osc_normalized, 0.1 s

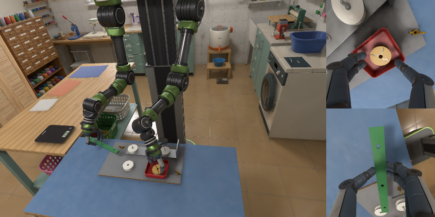R 487 -315 929, -4 2 -100, -93 36 5, 18, tips 0 -17 144, 12 17 146, -12 17 146. L 610 76 921, 0 0 -100, 68 73 0, 63, tips 0 40 145, 12 -40 146, -12 -40 146. Base. Camera 1195 307 1710, -78 -21 -58, -18 98 -11

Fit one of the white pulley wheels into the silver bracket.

[0.000, 0.000, 0.000, 0.000, 0.000, 0.000, 0.96, 0.000, 0.000, 0.000, 0.000, 0.000, 0.000, 0.000, 0.000, 0.000, -0.005, -0.100, -0.003, 0.001, 0.002, -0.109, 0.01, 0.000, 0.000, 0.000, 0.000, 0.000, 0.000, 0.000, 0.000, 0.000, 0.000, 0.000, 0.000]
